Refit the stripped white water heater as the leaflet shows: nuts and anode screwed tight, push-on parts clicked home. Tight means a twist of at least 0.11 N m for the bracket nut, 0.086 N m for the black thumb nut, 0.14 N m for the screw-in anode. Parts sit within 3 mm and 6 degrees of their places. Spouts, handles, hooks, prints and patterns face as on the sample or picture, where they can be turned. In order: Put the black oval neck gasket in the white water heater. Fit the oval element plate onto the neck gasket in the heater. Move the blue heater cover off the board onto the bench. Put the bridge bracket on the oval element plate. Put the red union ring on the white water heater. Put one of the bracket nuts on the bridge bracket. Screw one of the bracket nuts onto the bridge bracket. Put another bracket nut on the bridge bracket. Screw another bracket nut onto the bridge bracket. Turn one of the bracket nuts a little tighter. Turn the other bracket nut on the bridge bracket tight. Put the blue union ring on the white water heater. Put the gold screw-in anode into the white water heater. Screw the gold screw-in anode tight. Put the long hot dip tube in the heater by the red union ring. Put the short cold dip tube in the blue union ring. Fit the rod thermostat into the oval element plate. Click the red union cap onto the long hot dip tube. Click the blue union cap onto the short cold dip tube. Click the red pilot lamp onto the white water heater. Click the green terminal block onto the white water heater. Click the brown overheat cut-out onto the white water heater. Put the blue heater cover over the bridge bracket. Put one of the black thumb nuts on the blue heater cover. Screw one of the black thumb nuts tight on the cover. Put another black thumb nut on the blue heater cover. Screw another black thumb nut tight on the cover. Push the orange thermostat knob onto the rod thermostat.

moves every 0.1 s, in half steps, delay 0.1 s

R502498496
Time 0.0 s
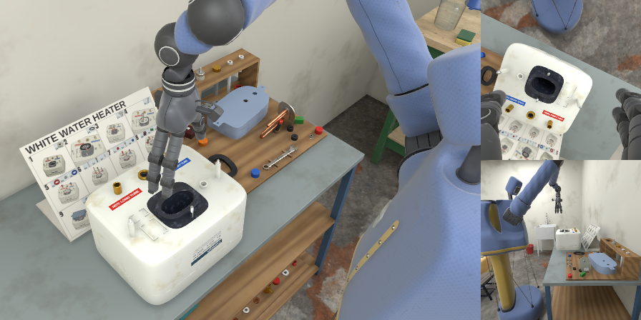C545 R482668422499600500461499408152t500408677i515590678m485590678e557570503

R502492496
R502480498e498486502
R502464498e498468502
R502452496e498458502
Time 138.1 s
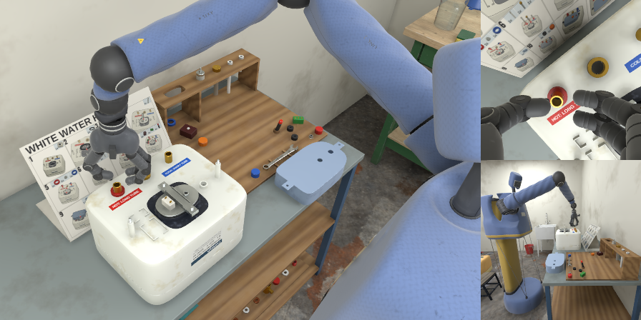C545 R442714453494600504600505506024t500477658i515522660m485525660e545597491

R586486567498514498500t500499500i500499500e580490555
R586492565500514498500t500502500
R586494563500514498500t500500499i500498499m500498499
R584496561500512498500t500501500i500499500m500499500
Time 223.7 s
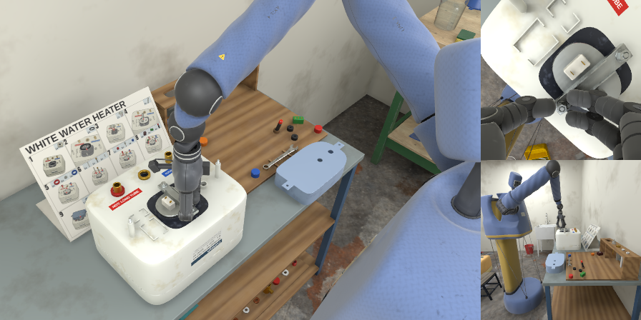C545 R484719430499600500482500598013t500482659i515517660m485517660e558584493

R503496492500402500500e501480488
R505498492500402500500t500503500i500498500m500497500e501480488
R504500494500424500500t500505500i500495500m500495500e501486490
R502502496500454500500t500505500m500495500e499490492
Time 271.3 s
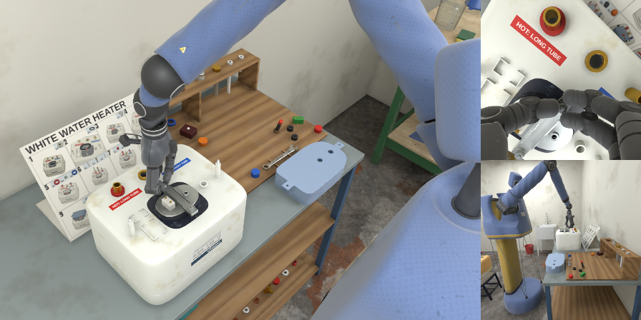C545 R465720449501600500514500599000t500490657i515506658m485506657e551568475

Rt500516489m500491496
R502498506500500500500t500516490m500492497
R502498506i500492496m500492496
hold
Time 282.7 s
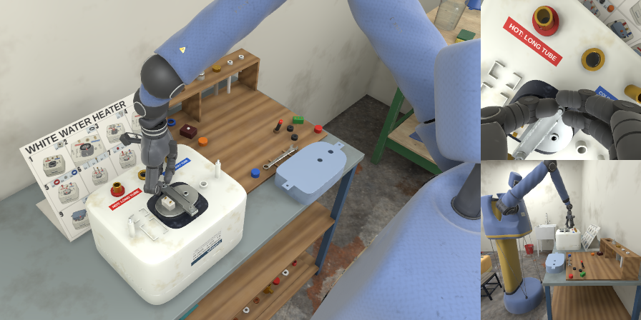C545 R465720451501600500522499597000t500485659i515503656m485513661e551570476

R500500500500540500500t500512492i500498499m500487493
R500500500500540502500
R500500500502540502500t500513492i500497499m500485493
R500500500502540500500
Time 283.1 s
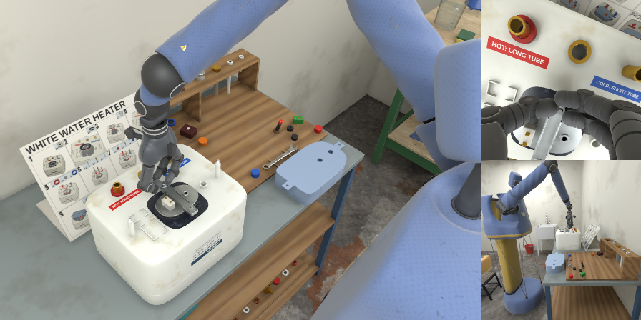C545 R465720451501600500549499587000t500485659i515501655m485513661e552573480

R500500500500540500500t500514491m500484492
R500500500500542500500e501516514
R500500500502540500500t500515490i500497499m500482491
R498500500502530500500
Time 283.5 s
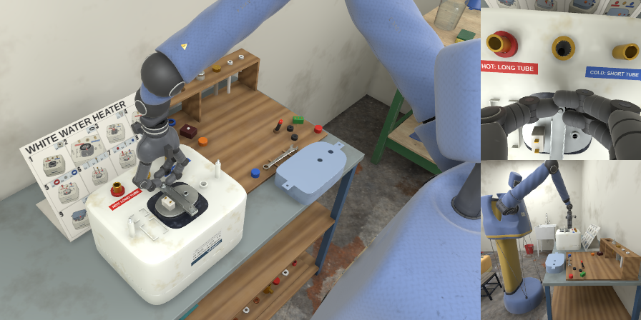C545 R466720452501600500575499567000t500486659i515500655m485513661e553576483

R498500498500520500500t500516490
R500498498500500500500
Rt500517489i500497498m500480489
Rt500518488i500495497m500479488
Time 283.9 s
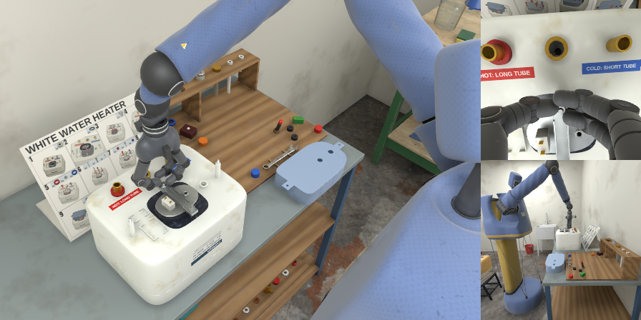C545 R466720452502600500577499564000t500486660i515499656m485513662e553576483

hold
Rt500519487m500478488
hold
R500500498500510500500
R502500498502526500500t500520486i500494496m500477486
R502500498502526500500
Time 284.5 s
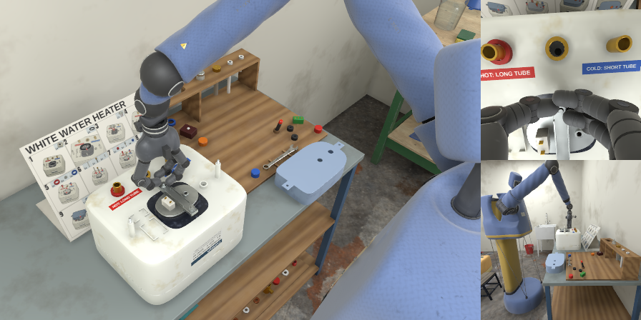C545 R466720452502600500579499561000t500486660i515499656m485514662e553576484

hold
hold
R500500498t500519488m500478488
Rt500509495i500498498m500490495
Rt500499500i500501500m500499500
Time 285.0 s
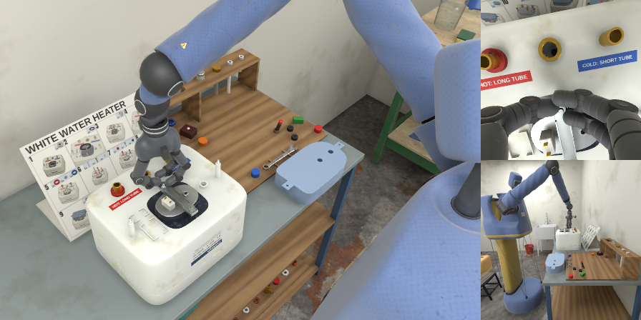C545 R466720452502600500585498553000t500486660i515499656m485514662e553577485

Rt500498500i500502500m500502500
Rt500497500i500503500m500503500
Rt500496500i500504500m500505500
Rt500492499i500514502m500508499
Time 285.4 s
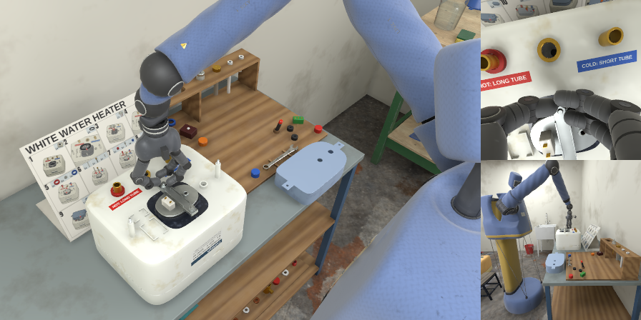C545 R466720452502600500585498552003t500483660i515502656m485516662e553578485

Rt500495499i500515503m500505498
Rt500498499i500513503m500501498
Rt500501499i500507502m500498499
hold
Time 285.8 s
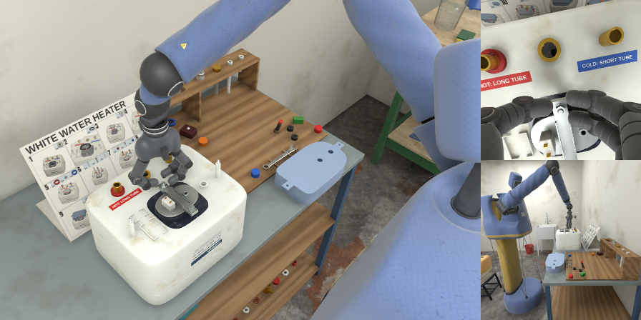C545 R466720452502600501585498552017t500479659i515517659m485520660e553578485

R500486496i500502501
R500468496
R500458496
R500460496
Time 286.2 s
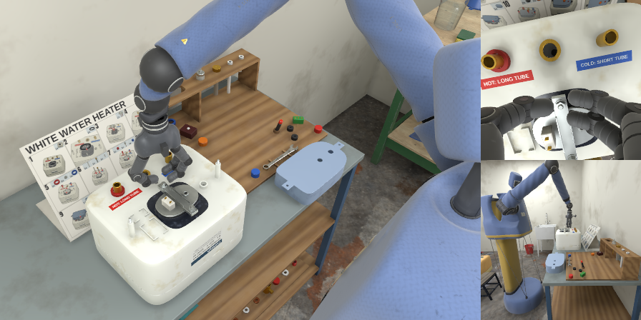C545 R466715452502600501585498552017t500479658i515518660m485519660e555575484

R500472498
hold
R500498498
hold
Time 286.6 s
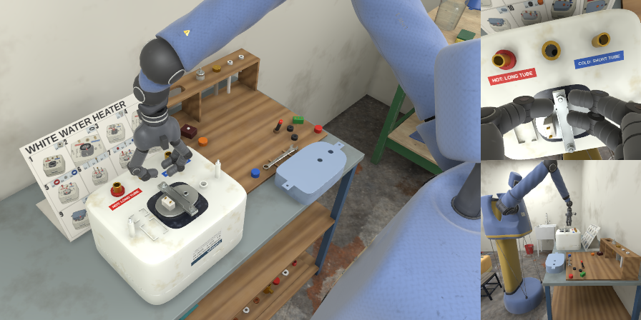C545 R466712452502600500585498552017t500479658i515518660m485519660e556573483

hold
Rt500505504i500499504m500499504
Rt500523509i500496516m500496515
Rt500544509i500497524m500496524
Rt500557498i500493522m500493522
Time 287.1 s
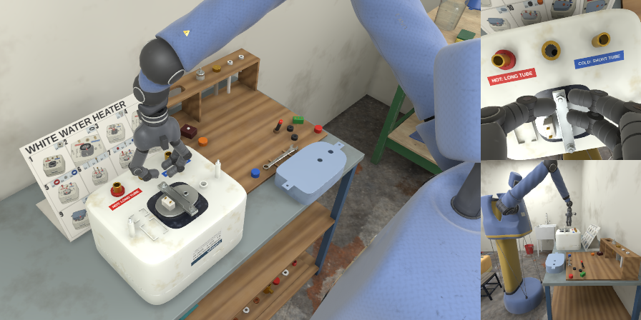C545 R466712452502600500585498552010t500486664i515518666m485519666e556573483

Rt500548489
Ri500492503m500492503
Rt500527481i500490500m500490500
Rt500522484i500490500m500491500
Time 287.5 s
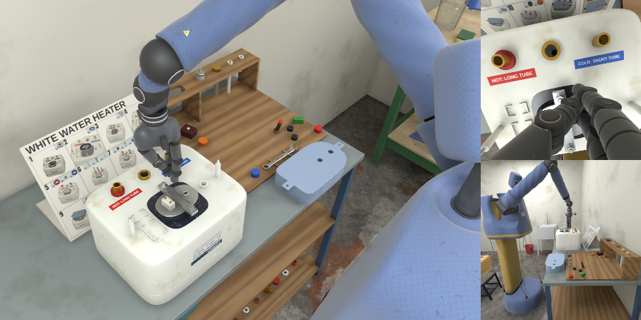C545 R466712452502600500585498552000t500524675i515528691m485529691e556573483

R500496498t500521484i500490500
R500484498t500520485i500491499m500489499e504492496
R500468498t500521483i500489499m500486498e510484493
R502466504498512502500t500522482i500489499m500485498e518492507
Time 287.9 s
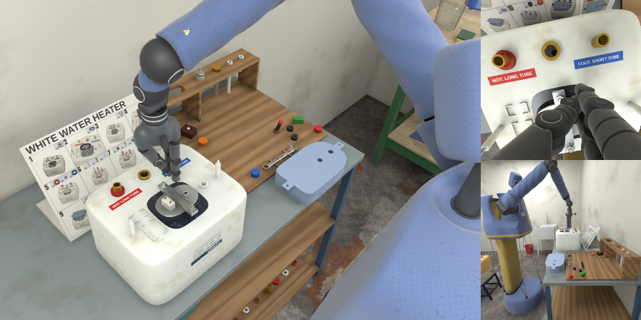C545 R466711452502600500585498552000t500523676i515531692m485530692e557572483

R505474514494528504500t500524480i500489499m500482497
R508486524492544505500t500524480m500486498
R508494532490552507500
R506498532490556507500t500525478i500491499m500488499
